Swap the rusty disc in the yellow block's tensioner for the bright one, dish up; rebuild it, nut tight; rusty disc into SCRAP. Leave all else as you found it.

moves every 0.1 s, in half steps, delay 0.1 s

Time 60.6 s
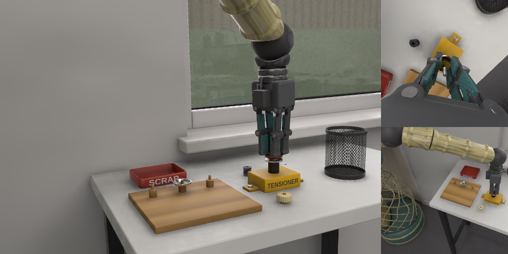C511 R544554460500600500562500422020e478446372

R497472501500500500500
R497468501
R497466501
R499464502
R499460502
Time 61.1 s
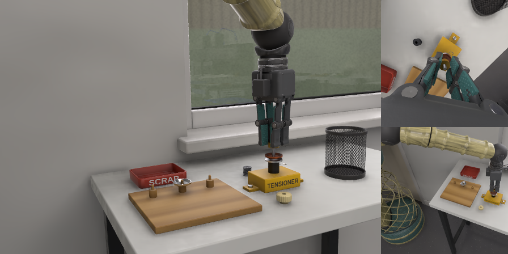C511 R544548460500600500562500422020e477443371

R498458499
R508470484
R519486462
R532502439
R538518426
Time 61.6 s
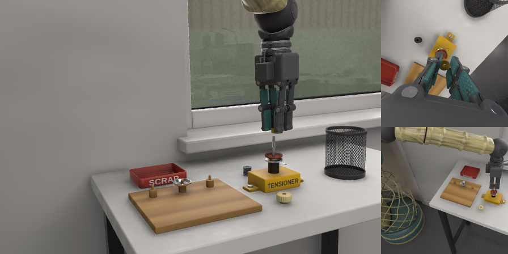C511 R545540458500600500563500422020e477440367

R534544433
R527570448
R519588464
R509590480
R502580488
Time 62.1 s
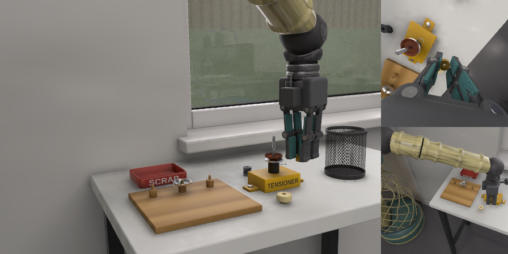C511 R555555442500600500562500422020e482447359

R500562494
R498538499
R496520501
R493508502
hold
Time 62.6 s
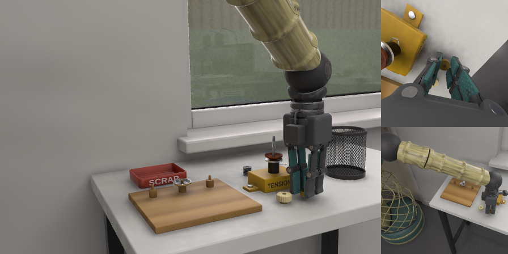C511 R556570440500600500562500422020e484454362

hold
hold
hold
R497502501
R498506499
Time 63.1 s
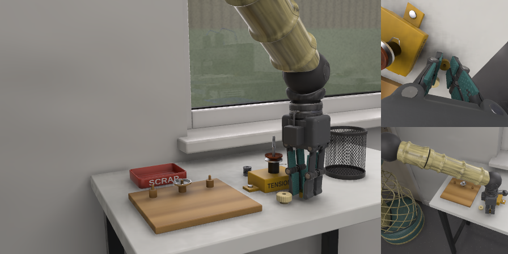C511 R555570440500600500562500422020e484453362

R498510499
R501510498
R501500498
hold
hold
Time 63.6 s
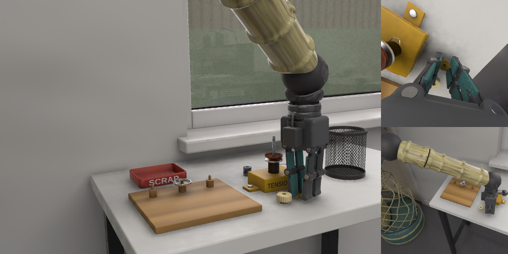C511 R555571440501600500562500422020e484455362

hold
hold
hold
R497500501500500500510
hold
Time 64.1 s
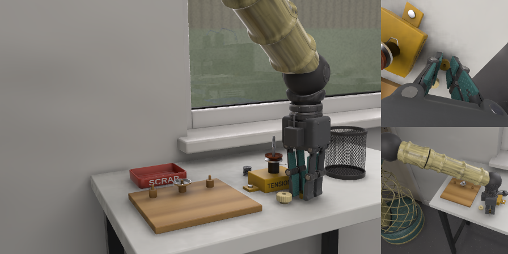C511 R556571440500600500562500422020e484455362

R498500499500500500512
hold
hold
hold
R497478501500498500513
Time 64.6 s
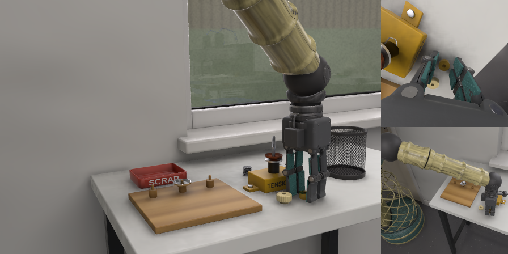C511 R556572440500600500562500422036e484455362

R497458501
R497430501500500500500
R495410502
R493398508
R486400516
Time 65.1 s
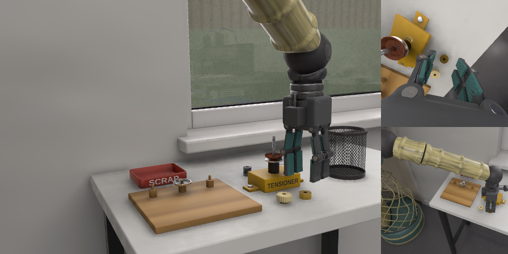C511 R556561440500600500563500422049e483448359

R471424547
R457454576
R449484592
R448506588
R467536552
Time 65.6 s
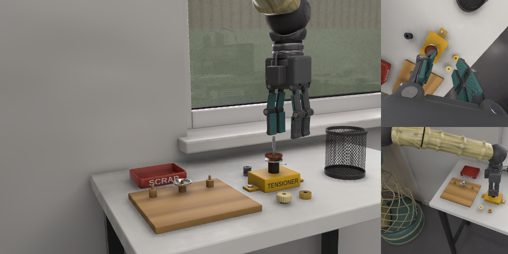C511 R548542454500600500563500422049e477439366

R488558517
R503556497
R511542493
R506522496
R496506501
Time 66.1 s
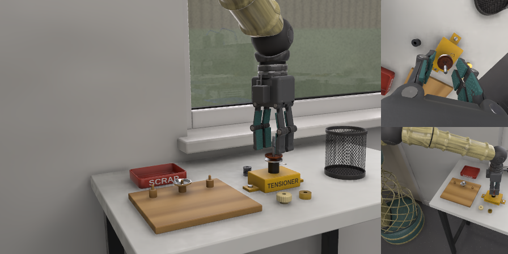C511 R544553460500600500563500422049e477445374

hold
hold
hold
hold
hold
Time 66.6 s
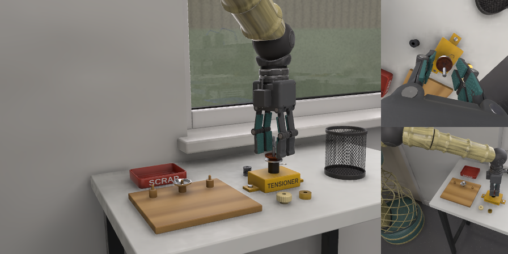C511 R544554461500600500563500422049e477444374

hold
R506504496
R508508494
R506508496
hold
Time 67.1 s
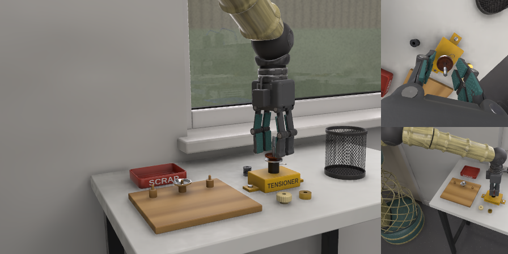C511 R544555460500600500563500422049e478446374

hold
hold
R496504501
R497514501
R498512499
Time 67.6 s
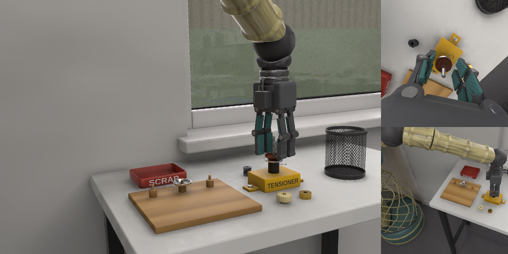C511 R544555460500600500563500422049e478446374

hold
hold
R500500500500500500485
hold
R496496501
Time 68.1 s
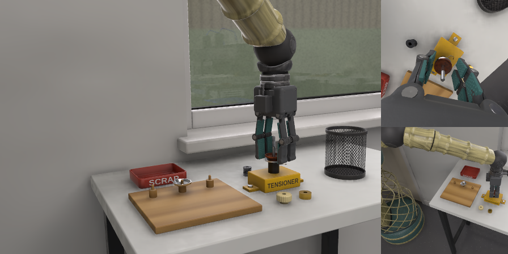C511 R545557460500600500563500422047e478447374

R499496497501500498495
R499496497500500500500
R499496497500500500494
hold
hold
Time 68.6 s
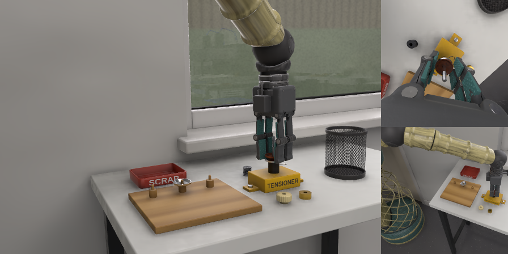C511 R544557460500600500563500422037e478447374

R499490497
R499482497
R499470497
R499458497
R496462499
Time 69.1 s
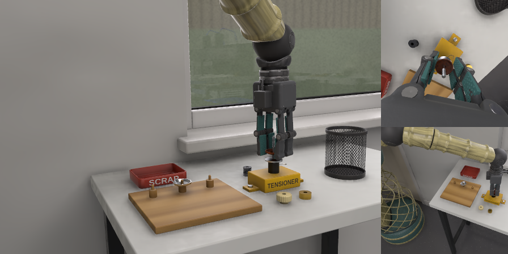C511 R544554460500600500563500422036e478445374

R498466499
R498464499
R496462499500506500500
R484462503500530500500e491476495
R468466508500554500500
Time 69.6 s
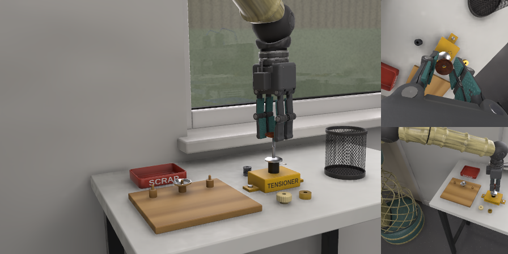C511 R544545460500600500561500421036e476441372

R437476518500566500500
R407490525500570500500
R391494528500570500500
R386494528502570501500
R389498527502570501500
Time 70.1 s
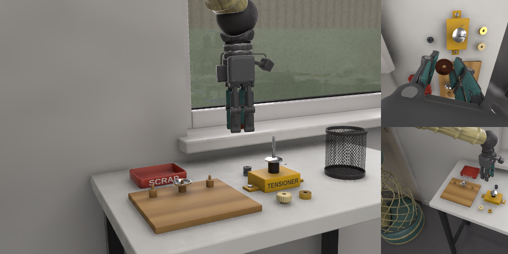C511 R523541465501600500501500400036e468426375

R393500528500570500500
R392504530499570502500
R390504530501570503500
R391508528502570501500
R396516525500570500500
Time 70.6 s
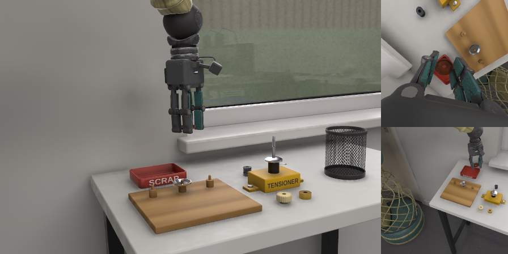C511 R493542472500600500439500420036e450411388

R414540523500568500500
R439566517500564500500
R467584510501540503500
R490582503502514501500
R501560496
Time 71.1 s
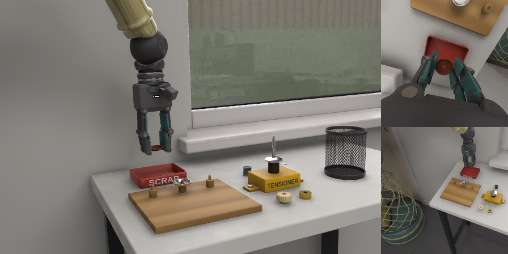C511 R476557477500600499409500460036e434409406

R501536498
R497516501
R498508499500500500500
R500502500
hold
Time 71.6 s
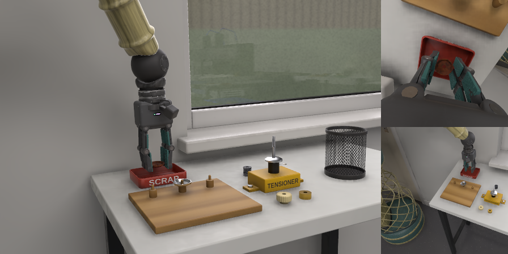C511 R476565476500600500408500460036e437415409

hold
hold
hold
hold
R497498501
R497496501
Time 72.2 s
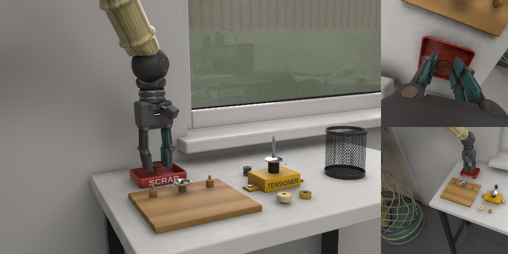C511 R476565476500600500408500460036e437415409

R497496501
hold
hold
hold
R501502498
R499504496
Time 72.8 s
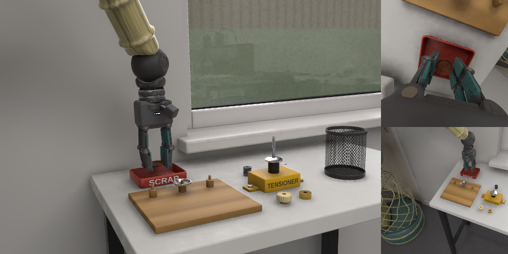C511 R476565477500600500408500460036e437415409

R500508494
R501510496
R500510500
R497510501
R498510499
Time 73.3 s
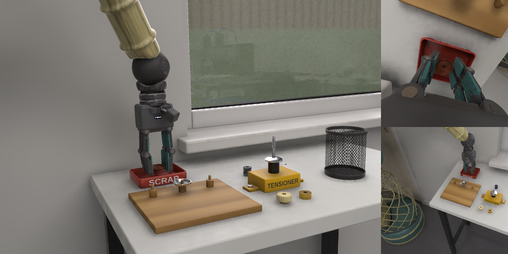C511 R477567476500600500408500460036e438416410

R498510499
R500510500
R500512500
R500510500
R498510499
